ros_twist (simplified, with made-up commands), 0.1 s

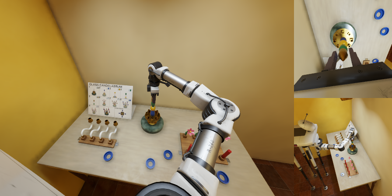R 762 188 1051, 1 0 -100, -91 -40 -1, 38. Base. Camera 250 32 1481, 73 29 -62, 37 -93 0

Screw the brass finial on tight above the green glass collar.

twist: {linear: {x: 0.004, y: -0.001, z: 0.002}, angular: {x: 0.02, y: -0.01, z: 2.18}}
gripper: {position: 0.038}
cmd_vel: {linear: {x: 0.000, y: 0.000}, angular: {z: 0.00}}
